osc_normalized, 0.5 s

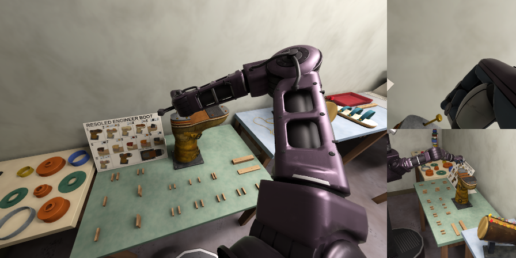R 611 -229 382, 51 -13 -85, 82 -22 52, 0, tips 18 37 67, 15 38 104, 5 37 63, -9 34 56, -19 32 50. Base. Camera 125 -45 681, 66 -38 -65, -50 -87 0

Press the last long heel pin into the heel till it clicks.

[0.012, -0.022, -0.017, 0.000, 0.000, 0.000, 1.00, 0.000, 0.000, 0.000, 0.000, 0.000, 0.000, 0.000, 0.000, 0.000, 0.000, 0.000, 0.000, 0.000, 0.000, 0.000, 0.000, 0.000, 0.000]
